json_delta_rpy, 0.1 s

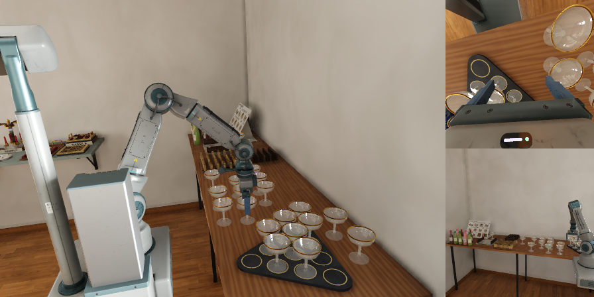R 141 -438 158, 0 0 -100, 99 -17 0, 110. Base. Camera -855 -195 729, 94 -15 -31, -18 -98 -6

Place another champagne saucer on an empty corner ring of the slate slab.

{"arm": {"position": {"x": 20.8, "y": 11.0, "z": -0.6}, "rotation": {"roll": 0.0, "pitch": 0.2, "yaw": 3.0}}}
